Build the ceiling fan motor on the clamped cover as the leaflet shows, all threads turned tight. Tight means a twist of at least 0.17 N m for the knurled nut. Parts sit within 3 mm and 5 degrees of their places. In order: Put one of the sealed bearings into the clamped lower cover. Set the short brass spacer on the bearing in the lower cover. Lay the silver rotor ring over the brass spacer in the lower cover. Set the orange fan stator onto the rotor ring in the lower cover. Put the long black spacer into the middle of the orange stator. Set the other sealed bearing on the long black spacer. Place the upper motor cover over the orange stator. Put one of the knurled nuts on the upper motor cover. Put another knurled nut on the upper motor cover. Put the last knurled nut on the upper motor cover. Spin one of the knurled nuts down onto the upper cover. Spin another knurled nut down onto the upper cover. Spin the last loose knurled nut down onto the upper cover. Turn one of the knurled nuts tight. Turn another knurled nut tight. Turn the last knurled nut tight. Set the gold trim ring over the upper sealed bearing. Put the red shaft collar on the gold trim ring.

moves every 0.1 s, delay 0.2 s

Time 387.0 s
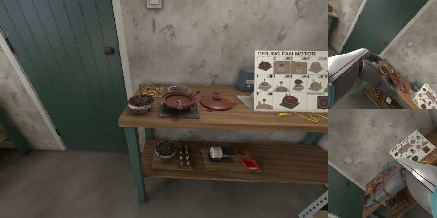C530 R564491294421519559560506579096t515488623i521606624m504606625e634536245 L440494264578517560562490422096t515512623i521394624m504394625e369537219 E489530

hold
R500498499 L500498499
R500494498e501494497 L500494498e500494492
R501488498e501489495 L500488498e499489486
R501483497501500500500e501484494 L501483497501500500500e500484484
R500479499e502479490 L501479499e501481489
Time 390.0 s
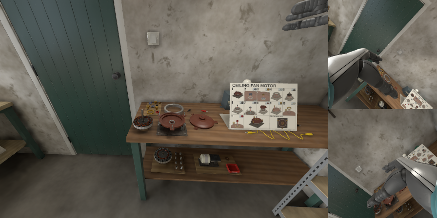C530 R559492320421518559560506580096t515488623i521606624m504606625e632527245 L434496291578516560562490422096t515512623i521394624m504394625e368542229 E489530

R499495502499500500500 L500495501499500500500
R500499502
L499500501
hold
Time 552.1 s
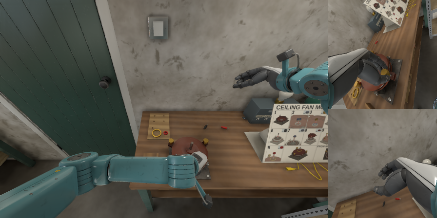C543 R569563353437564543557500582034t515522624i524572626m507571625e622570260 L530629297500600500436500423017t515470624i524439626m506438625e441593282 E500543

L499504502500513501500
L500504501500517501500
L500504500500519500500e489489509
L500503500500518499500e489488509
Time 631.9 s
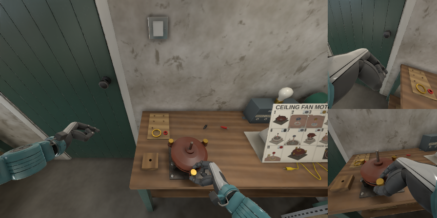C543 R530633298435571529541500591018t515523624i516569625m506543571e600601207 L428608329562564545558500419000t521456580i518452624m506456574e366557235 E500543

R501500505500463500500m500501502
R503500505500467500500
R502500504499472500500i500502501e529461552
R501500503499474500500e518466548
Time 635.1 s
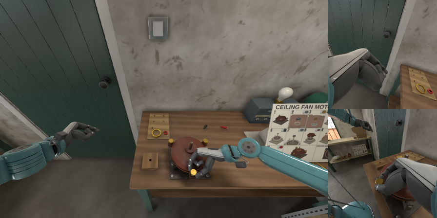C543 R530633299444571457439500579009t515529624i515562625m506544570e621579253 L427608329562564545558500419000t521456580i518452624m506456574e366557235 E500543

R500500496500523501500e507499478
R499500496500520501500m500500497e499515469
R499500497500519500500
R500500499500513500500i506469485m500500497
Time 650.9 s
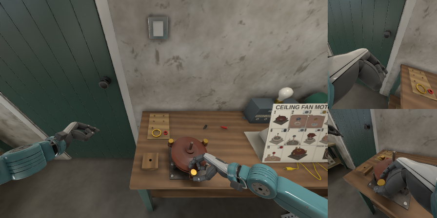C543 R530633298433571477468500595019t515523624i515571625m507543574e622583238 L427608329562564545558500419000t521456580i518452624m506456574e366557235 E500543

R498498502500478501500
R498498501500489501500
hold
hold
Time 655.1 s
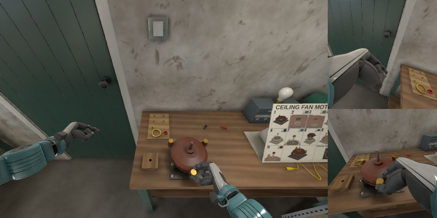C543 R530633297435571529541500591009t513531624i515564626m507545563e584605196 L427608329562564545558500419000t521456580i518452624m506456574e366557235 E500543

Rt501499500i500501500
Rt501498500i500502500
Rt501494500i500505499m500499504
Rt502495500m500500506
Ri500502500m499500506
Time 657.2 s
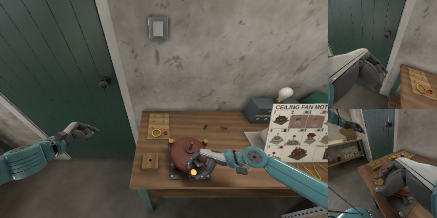C543 R530633298442570459442500581019t515523625i515571626m506543574e618586246 L428608329562564545558500419000t521456580i518452624m506456574e366557235 E500543

Rt500502500i500498500
Rt500506500i500494500
R500501500t500506500
R500502500t500506500i500494500
Rt500501500i500494500
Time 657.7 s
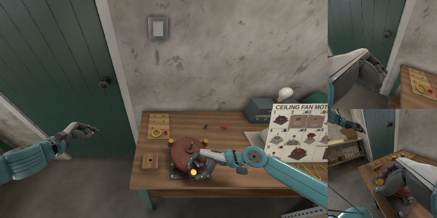C543 R530633298443571459441500581014t515526625i515568626m506543574e618586246 L428608329562564545558500419000t521456580i518452624m506456574e366557235 E500543

Rt500503499i500497499
Rt501516495i502485495m500500498
R501501499500509500500t503528489i505475489m500500497
R502502498500522499500t504534485i506469485m500500497
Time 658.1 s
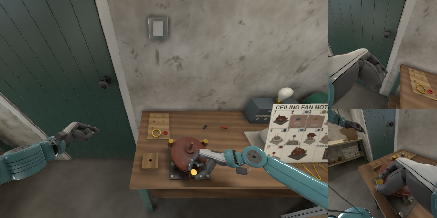C543 R530633298443571459442500581010t515529625i515564625m506543574e618586246 L427608329562564545558500419000t521456580i518452624m506456574e366557235 E500543

R501500496500529500500t503533486m500500497e508497470
R499498496501529501500t502531487m500500497e495514457
R500499497501528501500t505530487m500500497e481527448
R502500499500520500500m500500497
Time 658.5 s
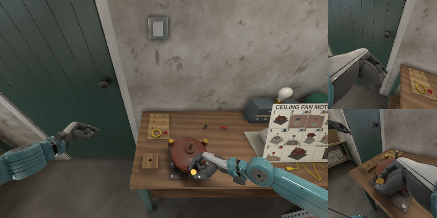C543 R530633298432571481473500596007t513531624i516563625m506543570e620587234 L428608329562564545558500419000t521456580i518452624m506456574e366557235 E500543

hold
R501501501t508530487m500500497
hold
Rt508531487m500500497
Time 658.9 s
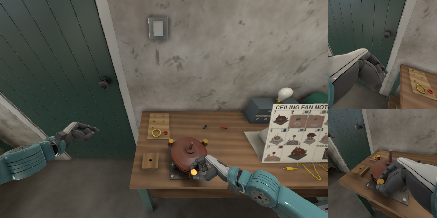C543 R530633298430571492490500599007t513531624i516563625m507543567e616592224 L428608329562564545558500419000t521456580i518452624m506456574e366557235 E500543

R500501500500507500500
R499500498500520500500
R499500496501532500500m500501499
R499500496501537500500
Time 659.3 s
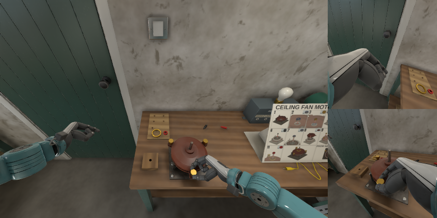C543 R530633298429571501501500600007t513531624i515563625m507543564e610597217 L427608329562564545558500419000t521456580i518452624m506456574e366557235 E500543

R500501496500531500500
R501501498499518499500
hold
hold
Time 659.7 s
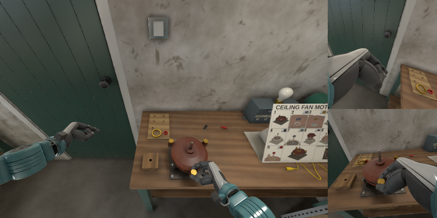C543 R530633298435570528540500592007t513532623i516563625m507544563e582605195 L428608329562564545558500419000t521456580i518452624m506456574e367557235 E500543

hold
Rt507524491i504475490
Rt503510497i501490497
R502499500t500499500i499500500
Ri498501500
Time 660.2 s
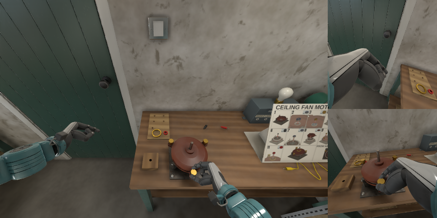C543 R530633297435571528541500591007t513532623i517563625m507544563e581606195 L428608329562564545558500419000t521456580i518452624m506456574e366557235 E500543

Rt500498500i499501500
Rt500499500i499502500
Rt500495500i499505500m500500501
Rt501494500i499505499m500499505
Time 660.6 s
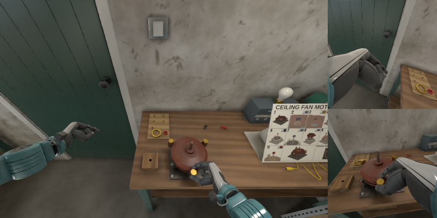C543 R530633298436571529541500591012t513528624i517566626m507544563e580606194 L427608329562564545558500419000t521456580i518452624m506456574e366557235 E500543

Ri499503499m500498507
Rt502498501m500499507
Rm500500506
hold
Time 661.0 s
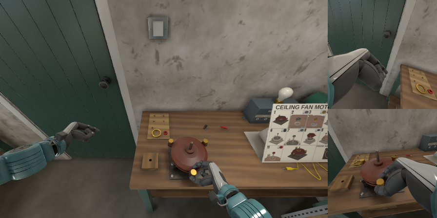C543 R530633298436571529541500591018t514523624i515570625m507543568e580606194 L427608329562564545558500419000t521456580i518452624m506456574e366557235 E500543

R500499500500498500500
R500499502500484500500e534497519
R500499504500469501500m500501501e566490544
R501499505500461501500e582477564
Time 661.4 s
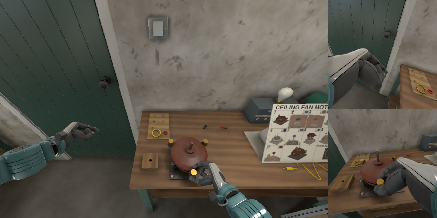C543 R530633297436571528540500591019t515523625i515571625m507543573e581605195 L428608329562564545558500419000t521456580i518452624m506456574e366557235 E500543

R501500505500461500500i500500501
R501500505500463500500
R503501505499465500500e535468565
R503500506499466500500e508488550
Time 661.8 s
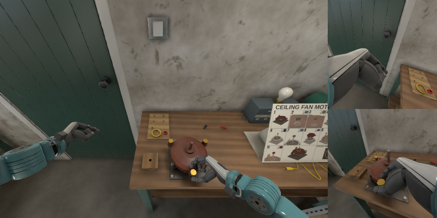C543 R529633298430571490486500599019t515523625i515571625m507544574e615593226 L427608329562564545558500419000t521456580i518452624m506456574e366557235 E500543

R500499505500469500500e492503537
R498498502501480501500
hold
hold
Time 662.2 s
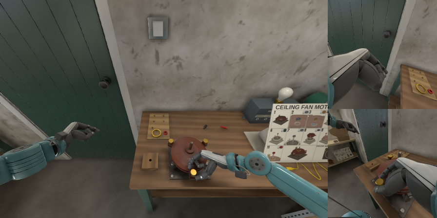C543 R530633299442571460444500583019t515523625i515570626m507544574e615591242 L428608329562564545558500419000t521456580i518452624m506456574e366557235 E500543

hold
R500501501t500503500i500497500
R500502500t500506500i500493500
Rt500506500
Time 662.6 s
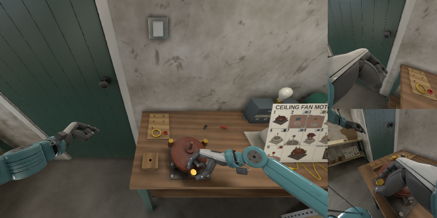C543 R530633298443571459441500581019t515523625i515570626m507544574e615591242 L427608329562564545558500419000t521456580i518452624m506456574e366557235 E500543

R500501500t500506500i500493500
Rt500501500i501493500
R500501500500503500500t501512496i502487496m500500499
R501501498499515499500t502525491i504476490m500500497
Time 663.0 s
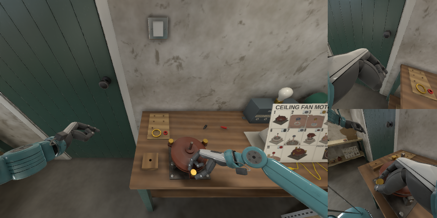C543 R530633299443571459442500581011t515528625i515564626m507544574e615592242 L427608329562564545558500419000t521456580i518452624m506456574e366557235 E500543

R502502496499528499500t504535485i506468484
R501500495500534500500m500500497e498507453
R501500495501533501500m500500497e480522443
R502500498501523501500t507531487i506468484m500500497e479519457
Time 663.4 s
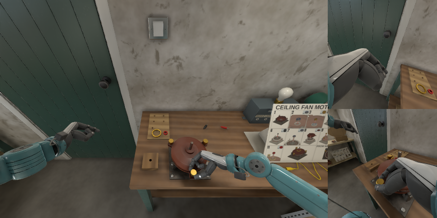C543 R530633298434571474465501594008t513530624i516562626m507544572e617591231 L428608329562564545558500419000t521456580i518452624m506456574e366557235 E500543

Rt509529488m500500497
hold
Rm500500497
hold
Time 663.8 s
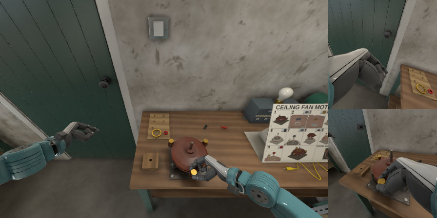C543 R529633298429570492489500599006t512532623i516562626m507544568e611596220 L428608329562564545558500419000t521456580i518452624m506456574e367557235 E500543

Rt508529488m500500497 Lt500499502i499497501
Lt499501515i497483504
Rm500501497 Lt497517537i497462504
Lt495545541i499454500
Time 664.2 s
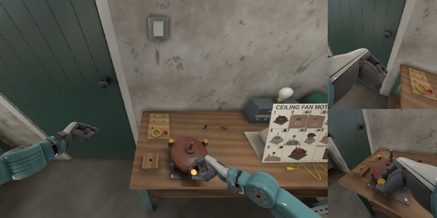C543 R529633298429570492489500599006t513532623i516562626m507544565e611596220 L428608329562564545558500419000t521456584i517447626m506456574e366557235 E500543

Lt495551527i499460495
Lt497540508i501476495
Lt499520498
Rt509529487
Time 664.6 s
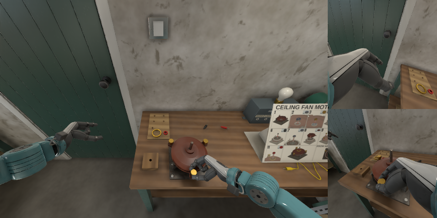C543 R529633298429570492489500599007t513532623i516562626m507545563e611596220 L428608329562564545558500419054t516499625i515404627m506456574e366557235 E500543

hold
hold
R504498501t507525491i504473488 L512503500500499500500t500494501i500503501
Rt503511497i501488496 L526506500500497499500t500488501i500509501
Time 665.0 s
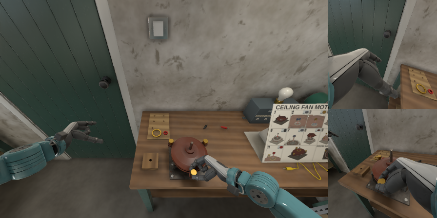C543 R529633298429570492489500599007t514532623i516562626m507545563e611596220 L428608329562564545558500419070t515512623i515396624m506456574e366557235 E500543

R504498502t500499500i499500500 L540509501501495499500t500484501i500513501
Rt500499500i499501500 L549511501501494499500t500487501e528557518
Rt500499500i500501500 L554512501501494499500t500487500e537560521
R503498501t500499499i500501499 L556512501501494499500t500487500i500506499e545558520
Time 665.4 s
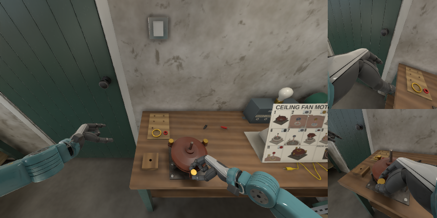C543 R530633298429570493490500599011t514529624i516564626m507545563e611596220 L442612329560563549563500422048t515496624i516410627m506456574e374575240 E500543

R504492500t500497499i500504499m500500501 L555513501501493499500t500488500i500510500e552554517
R506484501500501500500t501493500i500508499m500499505 L555513501502493499500t500489500i500511500e556547515
R512476504500503500500m500499506 L555514501502493499500t500491500i500511500e559541514
R519473510500506500500t501497501i500503500m499500506 L555513501501493498500t500499500i500511500e560534512
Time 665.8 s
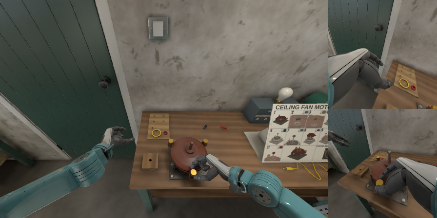C543 R531630298429571493490500600016t514525623i516568625m507545564e613595220 L465617330556561556570500429029t515482625i516419626m506456574e394598248 E500543

R527475518500512502500i499500500m499500506 L556513501501493498500t500499500i500506500e561526510
R532481525501517502500m500500505 L556512501501494499500t500499499i500504499e561520508
R534484529501519502500m500500502 L555512501501494499500t501488498i501511498m500500498e560514506
R534485530501520503500m500500502 L551513501501494499500t500499500i500502500m501500500e557509505
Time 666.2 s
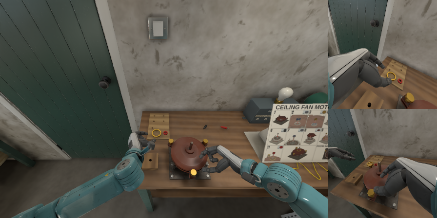C543 R542620306428569505506499600021t515522624i515572625m506544572e615592218 L488622331551559562577500436021t515479624i516428626m506456574e420609252 E500543

R534484530501520503500 L541515502501495499500t500494499i500507499m500500499e544504503
R534485529501520502500 L528518502501497499500t499504501i499495501m500500501
R533485528501520502500 L515520504
R531486527501519502500m500500501 L506520504
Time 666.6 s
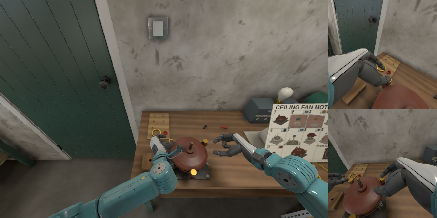C543 R556613319430566526534499594020t515522624i515572625m506544573e611596218 L505629332547557567581500442012t515473624i516434625m506456573e439612254 E500543

R525488522500516502500 L501513503
R519491517500512501500
R510496509 Lt497503500
R504498504
